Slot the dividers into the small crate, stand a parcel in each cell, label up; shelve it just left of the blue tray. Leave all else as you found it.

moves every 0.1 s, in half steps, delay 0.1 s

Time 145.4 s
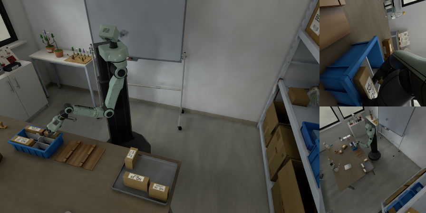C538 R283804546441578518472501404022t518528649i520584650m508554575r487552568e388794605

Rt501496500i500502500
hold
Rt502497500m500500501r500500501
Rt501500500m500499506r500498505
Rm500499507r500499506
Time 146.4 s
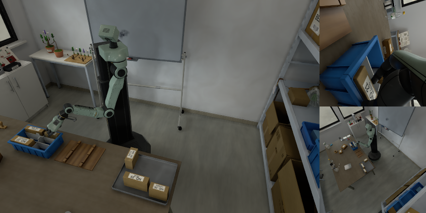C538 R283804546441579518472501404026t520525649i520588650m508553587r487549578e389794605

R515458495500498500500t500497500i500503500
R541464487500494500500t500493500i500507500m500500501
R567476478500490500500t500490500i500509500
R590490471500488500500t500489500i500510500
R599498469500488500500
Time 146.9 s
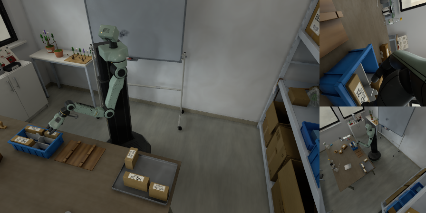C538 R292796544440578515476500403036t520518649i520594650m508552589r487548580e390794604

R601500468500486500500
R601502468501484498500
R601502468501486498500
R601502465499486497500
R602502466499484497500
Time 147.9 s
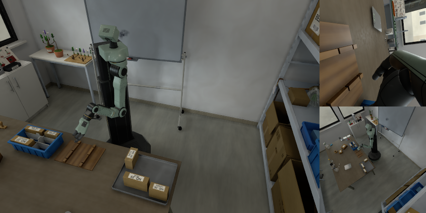C538 R347795526438578497505500400046t520511649i520601650m508552589r487548580e415800614

R602500471501476498500
R602500471499472497500
R601500473499470497500
R601498473498470499500
R601498473500468500500
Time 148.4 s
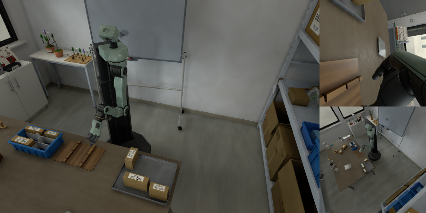C538 R376795518440578483529501404046t520511649i520601650m508552589r487548580e419801619

R601496473501466498500
R599494472499466497500
R599494472499464497500
R599494472499464497500
R599492472499462497500
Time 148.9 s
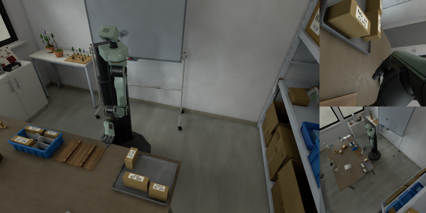C538 R404794510448578465557501418046t520511649i520601650m508552589r487548580e420801618

R598492470501462498500
R595490471501462498500
R593490470499462497500
R590490471499462497500
R590488471501462498500
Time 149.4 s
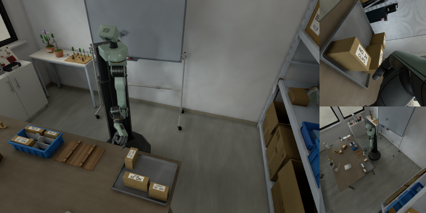C538 R433791501465578449583501445046t520511649i520601650m508552589r487548580e422800607

R587494473501464498500
R578508475499466497500
R558522482499474497500
R531530488499486497500
R510528495
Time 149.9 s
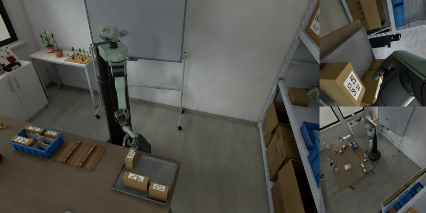C538 R454793495481579441595501470046t520511649i520601650m508552589r487548580e425798600

R501514498500498500500
R500504500
hold
hold
R502520501500498500500
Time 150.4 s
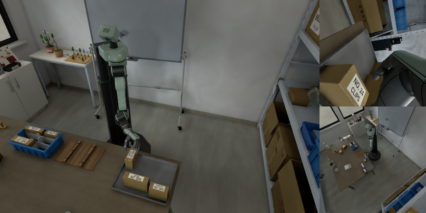C538 R455796494482579441596501471046t520511649i520601650m508552589r487548580e425798601

R502540504
R501544503498498499500
R500538500
R500524500
hold
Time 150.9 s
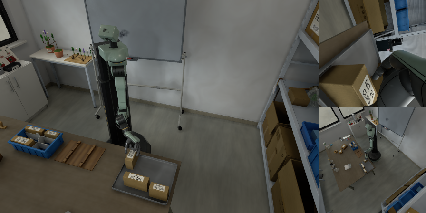C538 R455805495483579441596500472046t520511649i520601650m508552589r487548580e424800607

hold
Rt500504500i500499500
Rt500507500i500496500
hold
Rt499500500i500496500
Rt500498500i499495500
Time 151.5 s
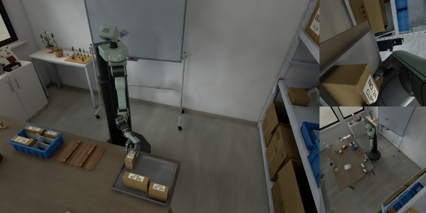C538 R455805495483578440596500472040t519516649i520598650m508552589r487548580e424800607

R500500500i499495500
Ri500495500
Ri500494500
Ri500498500
Rt501507500i501494499m500500499r500500499
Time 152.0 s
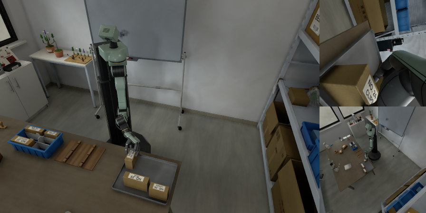C538 R455805495483578440596500472039t519514649i519591650m508552589r487548580e424800607

Rt501513499i502489498m500500496r500500496
Rt501517498i502485497
Rm500500496r500500496
Rt501517498i502484497m500500496r500500497
R499500502t501516498m500500496r500500497
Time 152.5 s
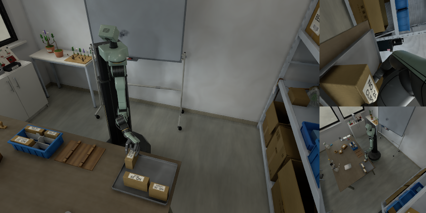C538 R455805495483578440596500472035t520517649i520589650m508552584r487548575e424800607

Rm500500496r500501497
hold
Rm500500496r500501497
hold
Rm500501497r500501497
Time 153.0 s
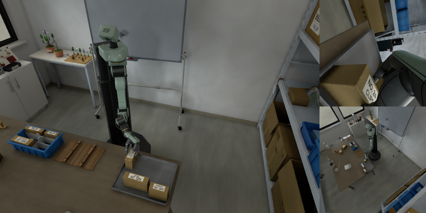C538 R455805495483578440596500472035t520517649i520589650m508552578r487549570e424800608

hold
R500496500
R500478500m500501499r500502499
R500456500
R500432500
R500418500
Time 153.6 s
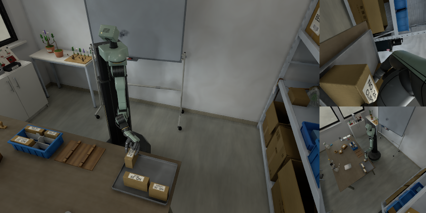C538 R455801495483578440596500472036t520517649i520589650m508554575r487552567e424799605

R501410498
R496414500502502501500
R470434503502510501500
R440458506501520498500
R417484510501528498500
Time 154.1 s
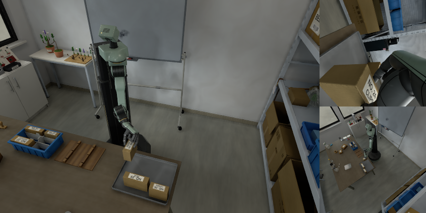C538 R450779495480579442595500468036t520517649i520589650m508554575r487552567e425795591

R402504511500534500500
R399514511499536502500
R400514510501534503500
R400508510501532503500
R398506510500530500500
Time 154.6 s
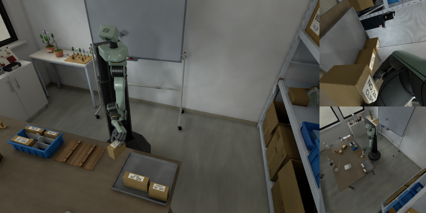C538 R423780498464579451580500441036t520517649i520589650m508554575r487552567e419797597

R396502509500528500500
R396500509501524503500
R396496509501522503500
R396494509499520502500
R396492509499520502500
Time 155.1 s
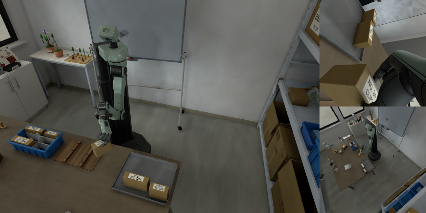C538 R397780501454579460566500425036t520517649i520589650m508554575r487552567e414797598

R398490510501518503500
R398488510501518503500
R397488508501520503500
R397490508500522500500
R398490510500522500500
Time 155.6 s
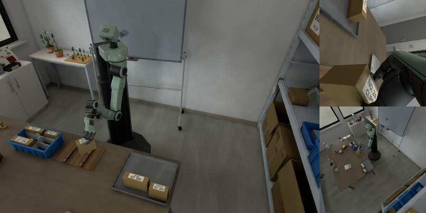C538 R367778504447579468552500414036t520517649i520589650m508554575r487552567e405795595

R398490510501524503500
R398490510501526503500
R398492510499526502500
R398492510499526502500
R396490509501526503500
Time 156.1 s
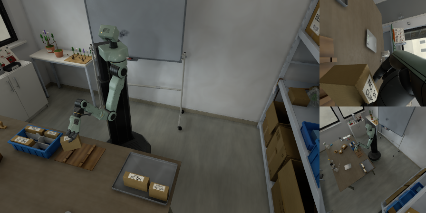C538 R339776507442579481531500405036t520517649i520589650m508554575r487552567e394791590

R396490509501526503500
R398492510499528502500
R398492510499530502500
R396492509499528502500
R396492509499528502500
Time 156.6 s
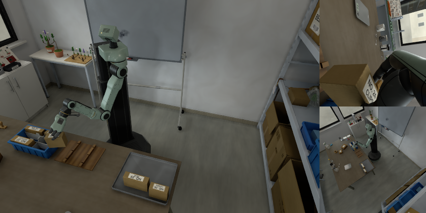C538 R309774511439579497505500400036t520517649i520589650m508554575r487552567e382785586

R396492509501528503500
R399492509501528503500
R404494507499526502500
R416500507499522502500
R446514504499516502500
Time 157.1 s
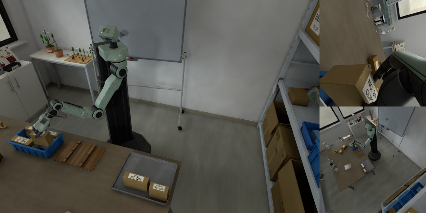C538 R281773514441579513479501402036t520517649i520589650m508554575r487552567e370776581

R476526502
R496518500
R501506498501500503500
hold
hold
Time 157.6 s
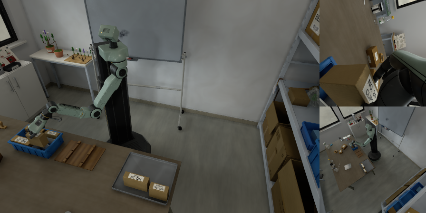C538 R273777515441579518472500404036t520517649i520589650m508554575r487552567e368774581

hold
hold
R503498499
R503496499
hold
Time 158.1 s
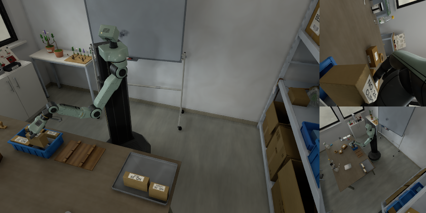C538 R273777515441579518472500404036t520517649i520589650m508554575r487552567e368774581

hold
hold
R501512498499500502500
R501524494
R501526494
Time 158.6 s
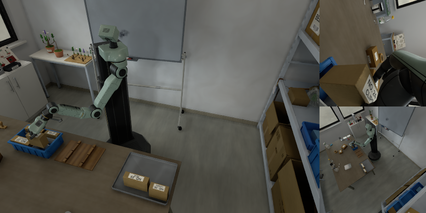C538 R273779514441578518472500404036t520517649i520589650m508554575r487552567e369775581

R502524497
R504522498
R505518496
R503518495
R502522497
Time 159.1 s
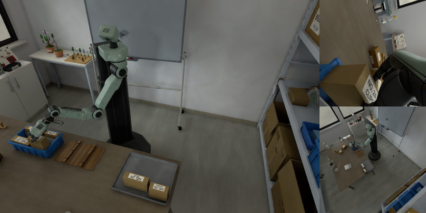C538 R274785513440578518472500404036t520517649i520589650m508554575r487552567e371777582

R502530501
R502538501
R500546500
R500550500499500502500
R502548501
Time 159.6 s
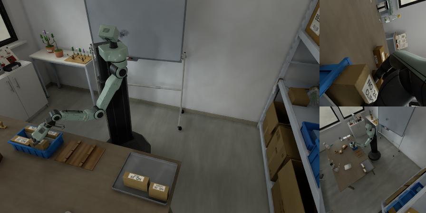C538 R274795513440578518471500404036t520517649i520589650m508554575r487552567e373779584

R502540501
R503530499
R503520499
R503508499
hold
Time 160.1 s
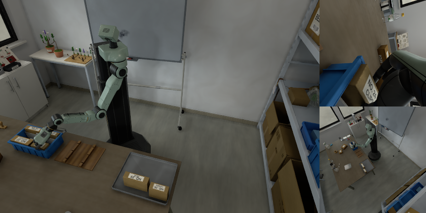C538 R274804513440578517471499404036t520517649i520589650m508554575r487552567e376782586

hold
R503500499t501508499i501492499
Rt501500500i500499500
R501500498t500499500i500501500
hold
Ri500501500
Rt500499500
Rt500497500i500504500
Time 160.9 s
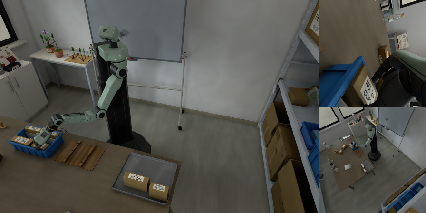C538 R274804513440578517472499404039t520514649i519591650m508554575r487552567e376782586

Rt500497500i501504500
hold
Rt500501500i500501500
Rt500502500
hold
R501500498i500499500
Rt500501500
R498488499
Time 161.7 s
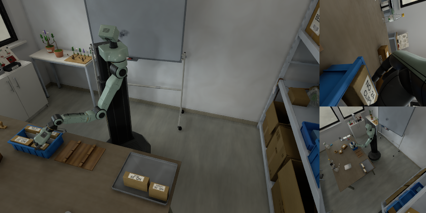C538 R274804512440578517472499404042t520513649i520595650m508554575r487552567e376782586

R498468499
R513456494501500498500t500503500i500502500m500498514r500496513
R539462486500500496500
R564474476499502495500r500498508
R585490468498502492500r500500502
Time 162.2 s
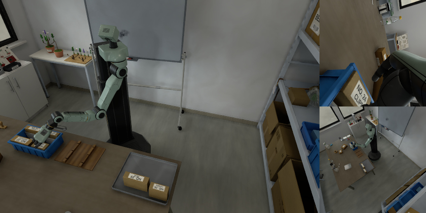C538 R279796510442579517472500404039t519516649i520596650m508552588r487548579e376781584

R595498464497500489500
R597500463497500489500
R596502462497500489500
R597502463497500489500
R597500463497500489500
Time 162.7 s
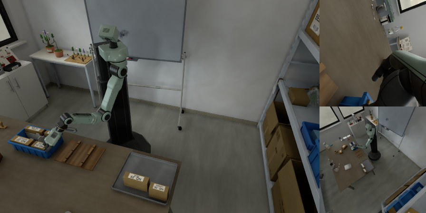C538 R306796500449585515471499404039t519516649i520596650m508552589r487548580e386785582

R597502463497500489500
R596500462497500489500
R596500462497500489500
R595500464497500489500
R595500464498500487500
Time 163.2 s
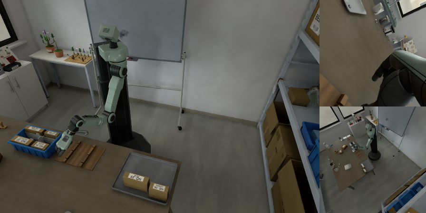C538 R333796490457590512471499404039t519516649i520596650m508552589r487548580e396787579

R595500464498500487500
R596500462496500488500
R597500463496500488500
R596498465497500486500
R595498464497500486500
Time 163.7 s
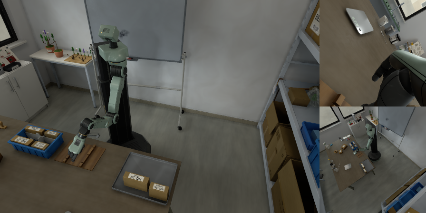C538 R363796479469594509471500404039t519516649i520596650m508552589r487548580e406786573

R595498464495500485500
R596498465495500485500
R596498465496500484500
R595500464496498484500
R595500464494498482500
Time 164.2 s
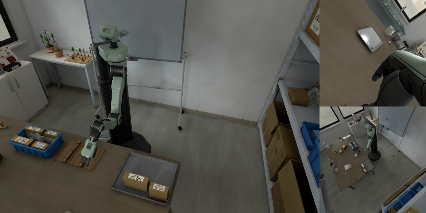C538 R387796470481598506471500404039t519516649i520596650m508552589r487548580e413785569

R595498464494500482500
R595496467494500482500
R595496467494500482500
R595496464493500484500
R595496464493500484500
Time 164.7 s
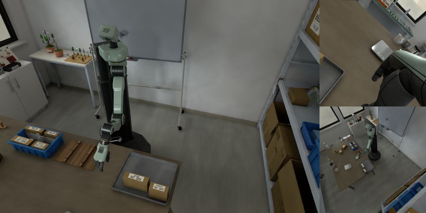C538 R417795459497600501471500404039t519516649i520596650m508552589r487548580e422781563

R595496467496500484500
R595494464496500484500
R595494464493498484500
R594494466493498484500
R594494466495500485500
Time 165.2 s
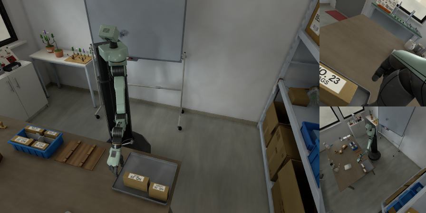C538 R442794450511599497472500404039t519516649i520596650m508552589r487548580e429777559

R596490465495500485500
R596492465495500485500
R595492464494500487500
R593490463494500487500
R593488463494500487500
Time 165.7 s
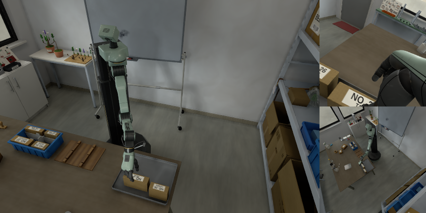C538 R469792440524597494472500404039t519516649i520596650m508552589r487548580e439769552

R593490463495500485500
R595490464495500485500
R595490464494500487500
R589496465494500487500
R577508470495502490500
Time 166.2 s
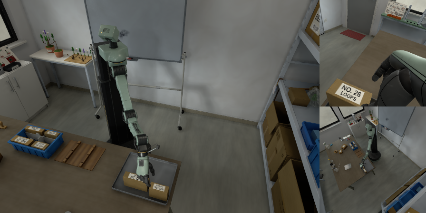C538 R496789430536593490472501404039t519516649i520596650m508552589r487548580e450757545

R556522478495502492500
R528532489496500495500
R507530497
hold
hold
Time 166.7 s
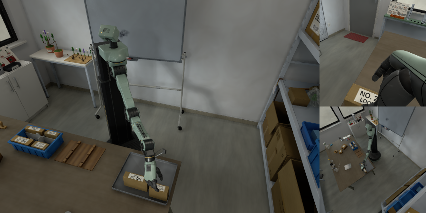C538 R506795426540591488472500404039t519516649i520596650m508552589r487548580e455750542

R498500499
hold
hold
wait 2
R499500502
hold
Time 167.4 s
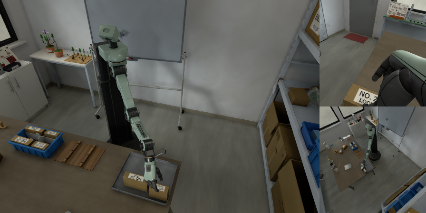C538 R506795426540591488471500404039t519516649i520596650m508552589r487548580e455750542

hold
hold
R497512501
R496526502
R496534502500498500500
